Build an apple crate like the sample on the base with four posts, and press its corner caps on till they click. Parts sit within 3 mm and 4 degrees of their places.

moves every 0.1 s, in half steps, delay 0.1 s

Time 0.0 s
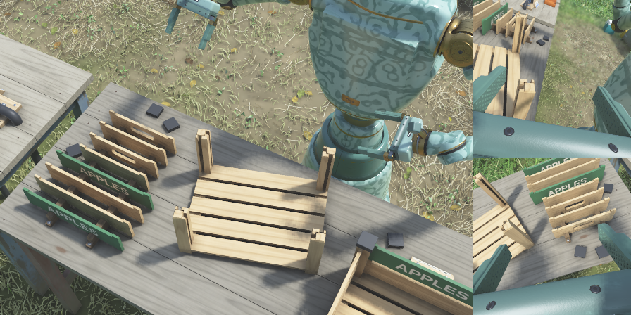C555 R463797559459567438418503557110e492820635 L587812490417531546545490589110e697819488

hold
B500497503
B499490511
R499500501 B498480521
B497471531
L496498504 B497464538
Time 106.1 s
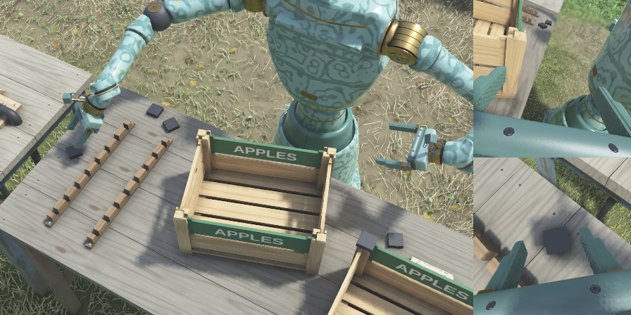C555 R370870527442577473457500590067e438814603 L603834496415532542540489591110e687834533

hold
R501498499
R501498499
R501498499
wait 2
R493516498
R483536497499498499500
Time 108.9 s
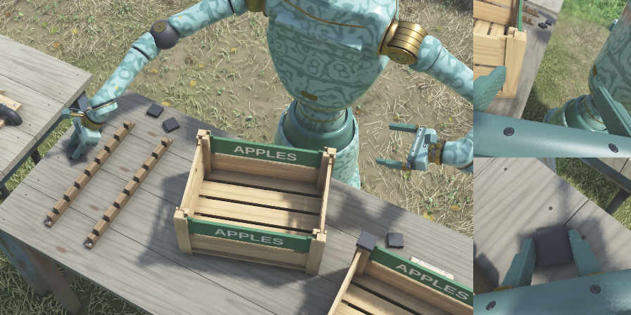C555 R365887525443577472456500590042e443823592 L603834496415532542540489591110e687834533

R517442489500494500500
R543436470501484499500
R563440453500482500500
R573450447499484499500
R579458444499484499500
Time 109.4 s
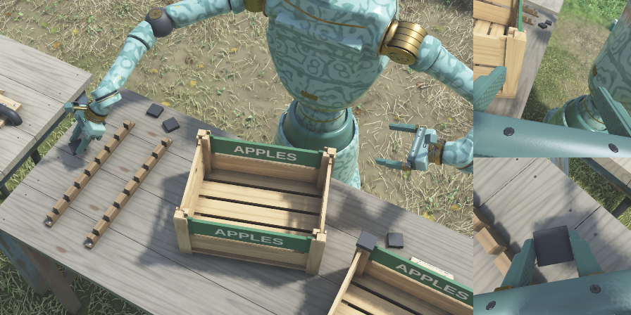C555 R374873519445576467448500585042e439816599 L603834496415532542540489591110e687834533

R579460444500482500500
R581460443500478500500
R582462441501476499500
R582462441501476499500
R582462441499476499500e505480473
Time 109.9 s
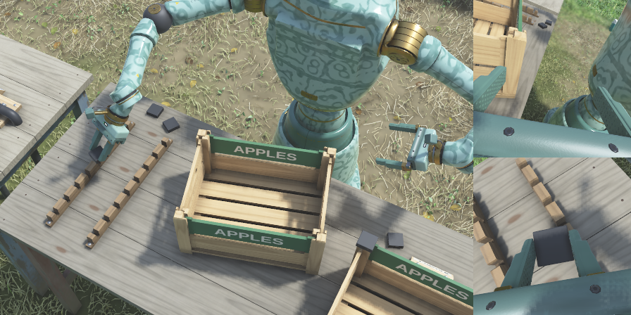C555 R396862504452576457433500574042e439811597 L603834496415532542541489591110e687834533

R582460444499476499500
R582460444500476500500
R581462443500476500500
R582462441499476499500
R583462443499476499500
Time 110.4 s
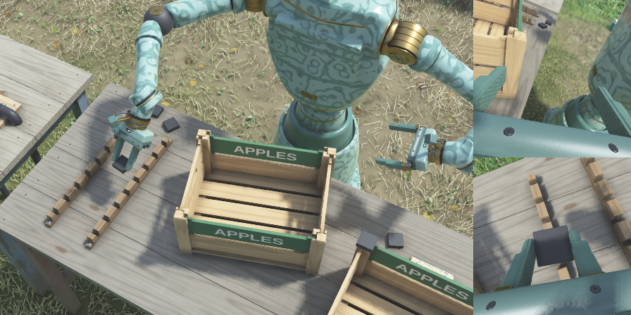C555 R418851488463577447418500557042e441807589 L603834496415532542540489591110e687834533

R582462444500476500500
R582460444500476500500
R582460444500476500500
R583462445499478499500
R581460445499480499500
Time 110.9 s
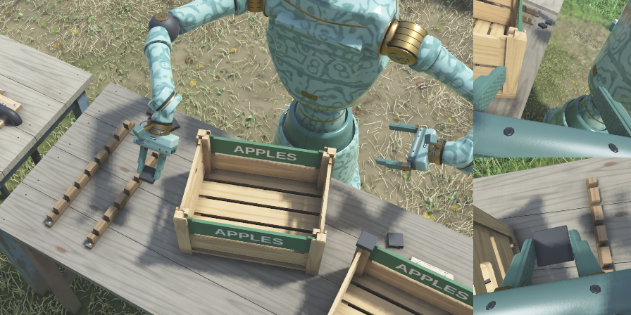C555 R441841472476577440407500537042e447803576 L603834496415532542540489591110e687834533

R581462445500482500500
R581460445500482500500
R573464452500486500500
R558472462500490500500
R537480475499494501500
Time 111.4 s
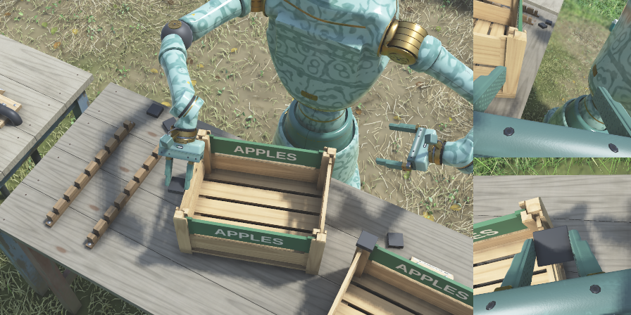C555 R465830456487577437402500520042e461797560 L603834496415532542540489591110e687834533

hold
R503498500499498499500
hold
hold
R495502477
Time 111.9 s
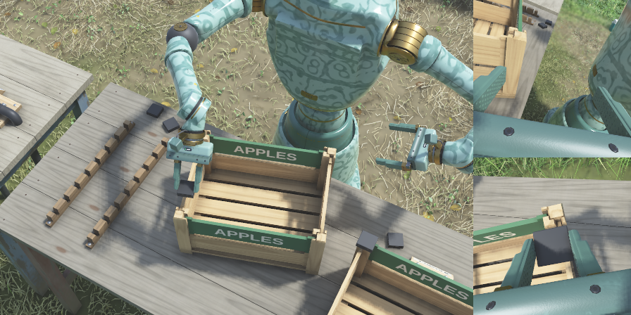C555 R468828454489576436402500518042e462797559 L603834496415532542540489591110e687834533

R487508452
R486516442
R484524443
R490526463
R496526484
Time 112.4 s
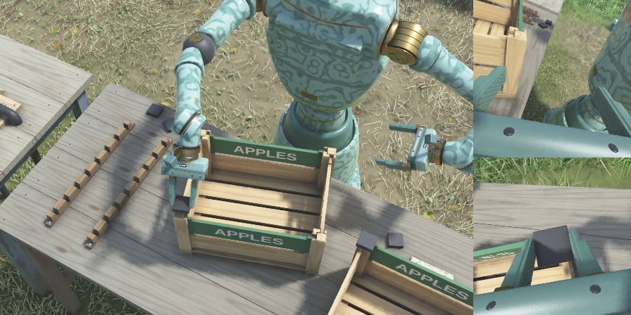C555 R465832442490577437402501517042e477798549 L603834496415532542540489591110e687834533

R497526497
R499528501
R501528501
R501532499
R501534499
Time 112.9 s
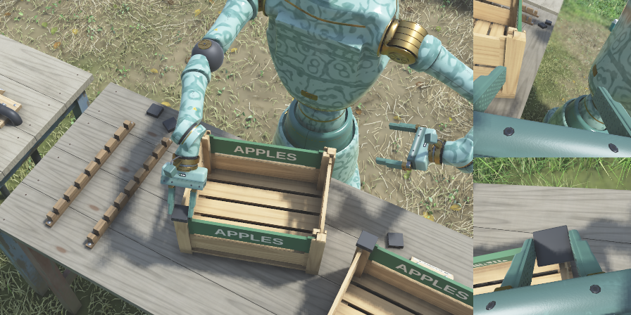C555 R464838440488576436402499518042e480801547 L603834497415532542541490591110e687834533

hold
R501526499
R501514499
R501510499
hold
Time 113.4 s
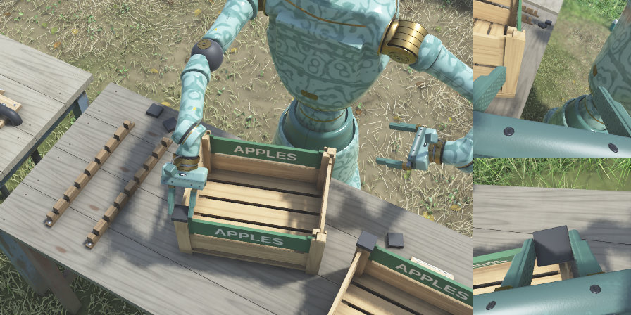C555 R464838440488575435402500518042e479802547 L603834497415532542540490591110e687834533

hold
hold
R501502499501500499509
R501496499
R501488499501500499509
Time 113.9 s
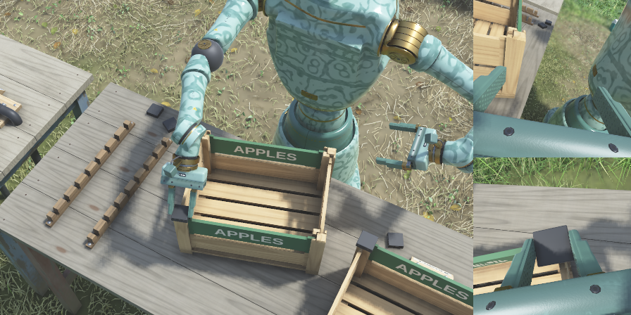C555 R464838440488576436402500518042e480801547 L603834497415532542540490591110e687834533

R501484499500500500509
R503484500499500501509
hold
hold
hold
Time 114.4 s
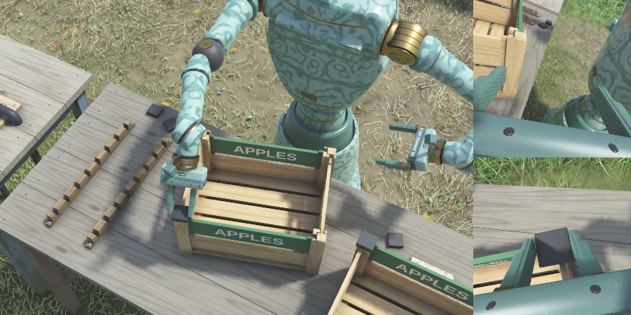C555 R464836440488576437402500518043e480800546 L603834496415532542540489591110e687834533

R501496501500500500521
hold
hold
hold
R499496501
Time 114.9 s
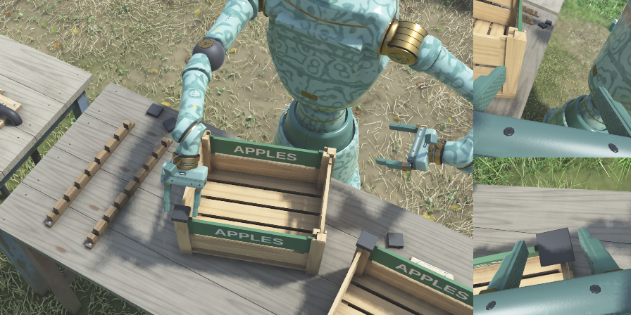C555 R465835440488576437402500518064e481800546 L603834496415532542540490591110e687834534

R498474507
R497456517501502499500
R488468542501504499500
R480490566501506499500
R474508583504506499500
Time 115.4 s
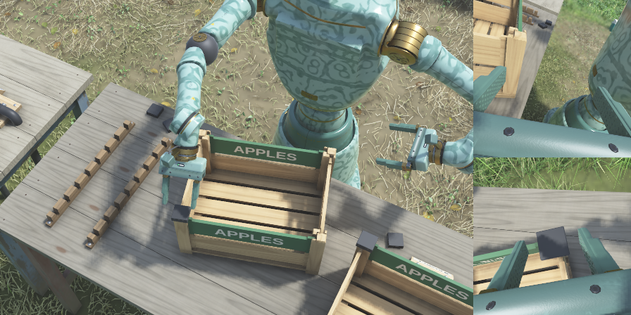C555 R463829446487577437402500520064e467796555 L603834496415531542540490591110e687834533

R475520593504504499500
R475530601503504497500
R473536603503506497500
R473536603504508499500
R473536603504508499500
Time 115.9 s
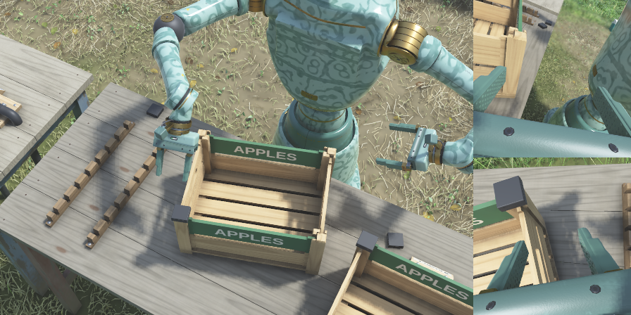C555 R456834469485578439403501525064e449799573 L603834496415532542540490591110e687834534

R473536603504506499503
R472536604506506497500
R472536604506508497500
R472536601504508499500
R474536600504508499500
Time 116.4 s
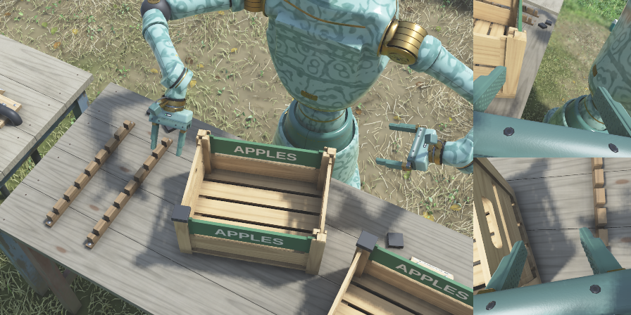C555 R449844497482580443405501532067e438802598 L603834496415532542540489591110e687834533

R473536603506508497500
R473536605506506497500
R473536603504506499500
R472536601504508499500
R472534601504508499500
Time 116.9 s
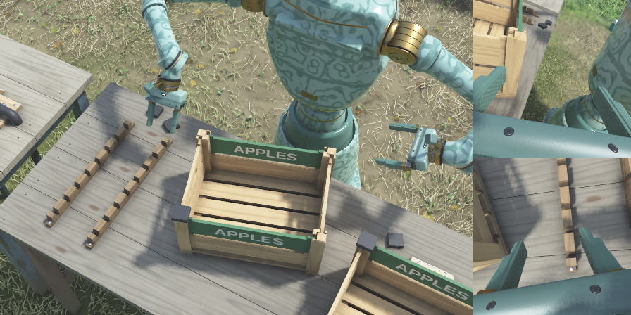C555 R441855528479582447408501539067e437805630 L603834497415532542540490591110e687834533

R474534600504506499500
R475534601504506499500
R475534601504506499500
R473534603504506499500
R477532594e541488575
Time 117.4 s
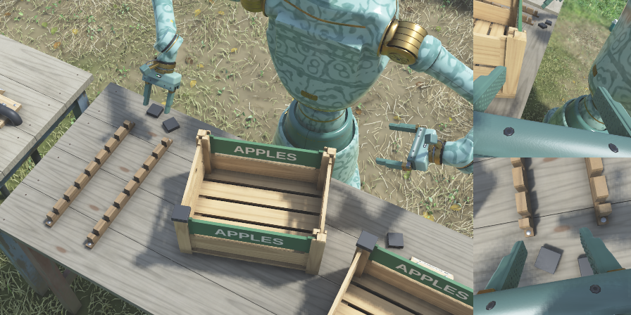C555 R434864553476584451410500544067e443803650 L603834496415532542540489591110e687834533

R481526576501504499500
R487516551
R494508525
hold
hold
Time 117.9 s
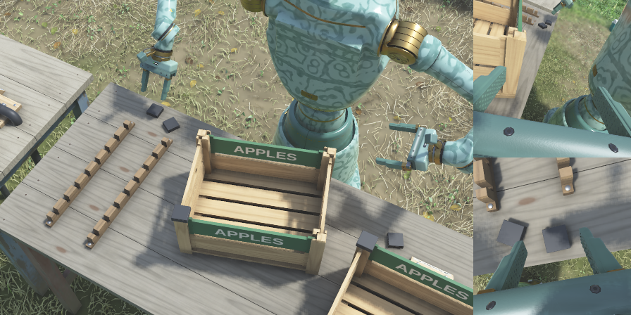C555 R429870570475585453411500547067e451800664 L603834497415532542540490591110e687834534

hold
hold
R496518496
R493540490500498500500
R493560487
R493566487501498501500
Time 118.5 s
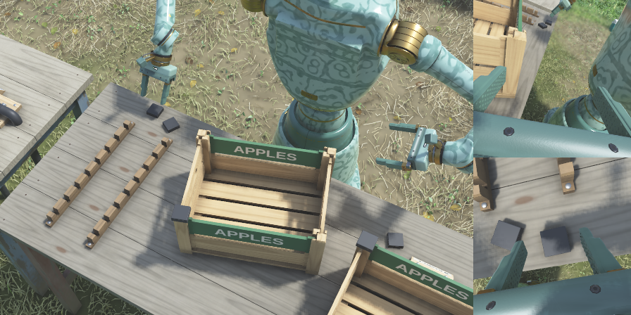C555 R428878568476585453411500546067e448802660 L603834496415532542540490591110e687834533

R496556493
R499538499
R501518501
R501506501
hold
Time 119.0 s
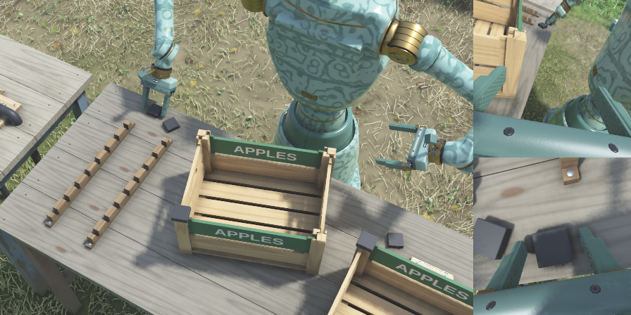C555 R428887567476585453411500545067e445804655 L603834497415532542540490591110e687834533

R500498500
R500498500500500500460
R500498500500500500460
R500498500500500500460
R500498500500500500490
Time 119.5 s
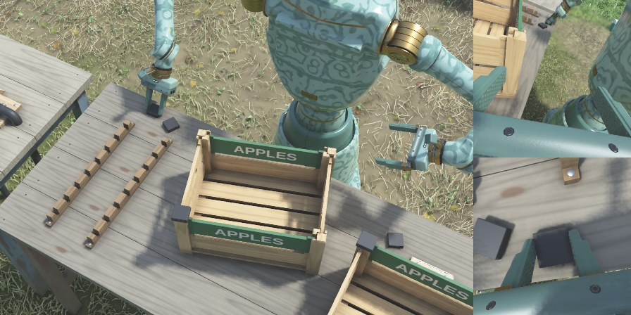C555 R428887567476585453411500545042e445804655 L603834497415532542540490591110e687834533

R500496500500498500490
R500474500500498500490
R504448496
R522430479500496500500
R542426460500492500500
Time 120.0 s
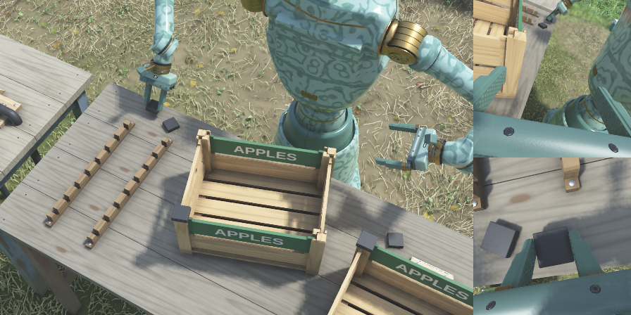C555 R429879566476585453410500544042e447802657 L603834497415532542540490591110e687834533

R552430448500492500500
R558434442499492499500
R561438439499490499500
R562440438500490500500
R562442438500490500500
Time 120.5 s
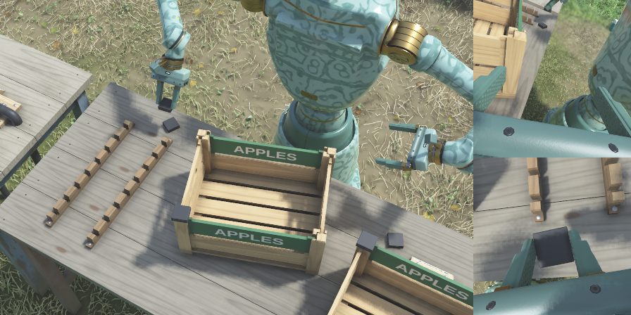C555 R446859549481585451406500535042e441803647 L603834497415532542540490591110e687834533

R562442438500488500500
R561440439500488500500e478488419
R562440441499488499500
R561440439499488499500
R562442438500490500500
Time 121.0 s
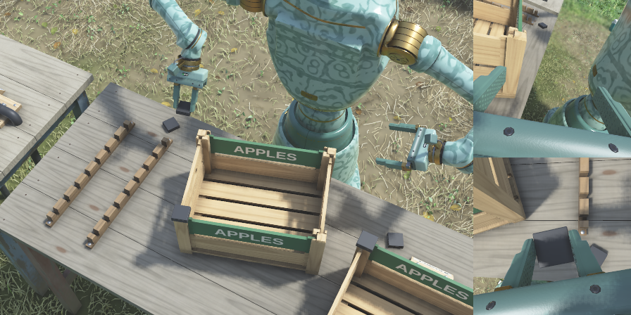C555 R461844534486585449403500526042e437801629 L603834496415532542540489591110e687834533

R562440438499490501500
R562442441499492499500
R551452452499494499500
R536464466
R519480482500498500500
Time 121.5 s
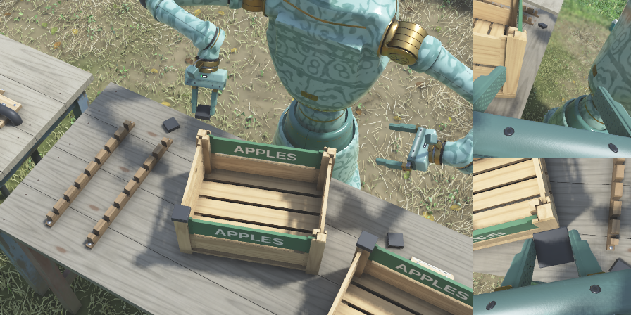C555 R477830519490585448402500519042e437795605 L603834496415532542540489591110e687834533

R506494494500498500500
hold
hold
R495502477
R490506454
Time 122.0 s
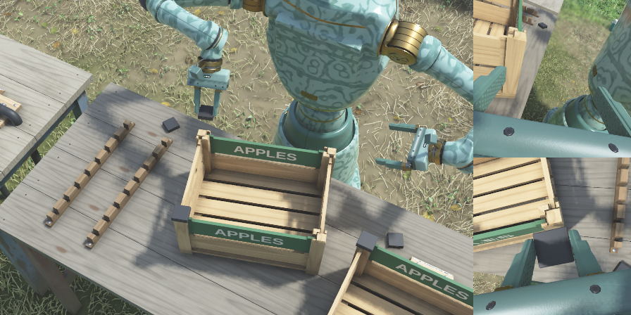C555 R478828517491585448402500518042e438793601 L603834497415532542540490591110e687834533

R489518445
R489528447499502501500
R494528467
R497526489
R500524500
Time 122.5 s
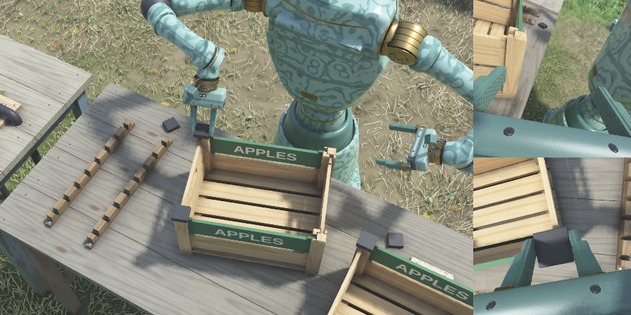C555 R476835505490585448402500518042e440797592 L603834496415532542540489591110e687834533

R500526503
R500526503e498506504
R500526503
R500528503
R500524503
